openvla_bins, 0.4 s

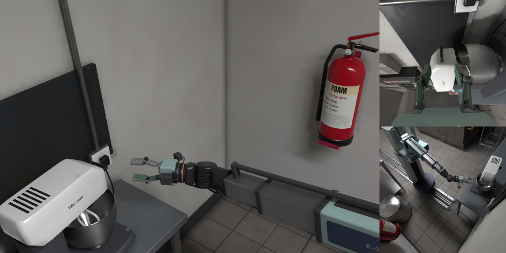R -173 140 1199, -98 -5 17, 4 86 51, 53. Camera 1017, -5 -85 -52

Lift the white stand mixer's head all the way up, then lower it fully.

done
